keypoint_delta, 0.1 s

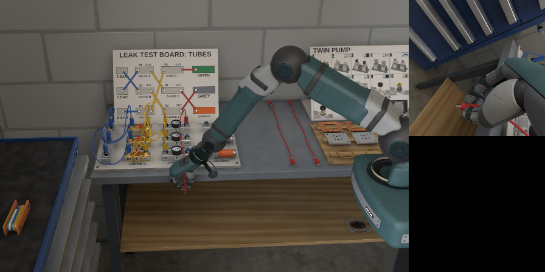R -64 1004 1342, 8 95 30, -100 7 2, 5, tips 16 34 125, 24 53 125, 7 56 126. Base. Camera 1797, 0 52 86, 100 0 0

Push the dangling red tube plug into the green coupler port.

R507451492490499507501497506t500513496i499497499m499492496 B500500500
